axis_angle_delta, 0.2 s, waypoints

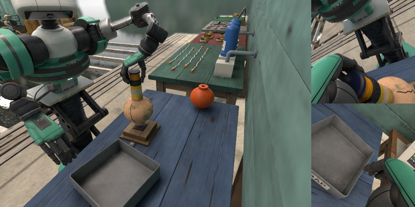R 372 -285 906, -7 0 -100, 100 0 -7, 96, tips 15 -12 123, 21 106 124, 4 106 125, -13 107 122, -28 104 102. L 424 82 1024, 0 1 -100, 93 38 1, 43, tips 14 -18 124, 21 -76 125, 4 -76 125, -12 -71 122, -28 -73 109. Base. Camera 868 -473 1335, -45 72 -53, 86 51 -3

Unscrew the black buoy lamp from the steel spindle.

right position: 0.0 0.0 0.0; rotation: -0.91 -0.40 -0.08 0.1
left position: -0.2 -0.1 0.0; rotation: 0.00 0.00 1.00 29.8; gripper: 2.9; thumb: 0.4 -1.8 -0.4; index: 0.0 1.3 -0.2; middle: 0.0 0.7 -0.1; ring: 0.0 0.2 0.0; little: 0.0 0.2 0.0
base: 0.0 0.0 0.0
